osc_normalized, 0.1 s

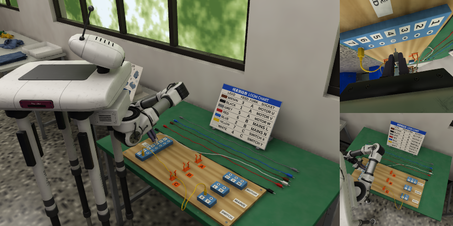R 287 334 98, 54 -44 -71, 63 77 0, 12. Base. Camera 608 -1119 1080, -13 87 -48, 99 12 -5

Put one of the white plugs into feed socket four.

[-0.004, 0.001, -0.010, 0.000, 0.000, 0.000, 1.00, 0.000, 0.000, 0.000]
